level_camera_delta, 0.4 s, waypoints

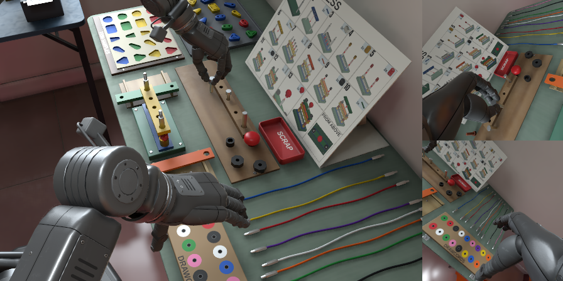R -29 539 322, 0 100 0, 86 0 51, 96, tips 15 -12 123, 21 106 124, 4 106 125, -13 107 122, -28 104 102. L -7 657 792, 1 100 1, -98 1 20, 5, tips 15 -37 124, 24 -55 125, 6 -58 125, -9 -40 58, -21 -40 53. Camera 784, -1 74 67, 100 1 0

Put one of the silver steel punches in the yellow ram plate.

R500499500500500500500 L411483486499517501495t502487495i498507497m500508497r499499499l500499499
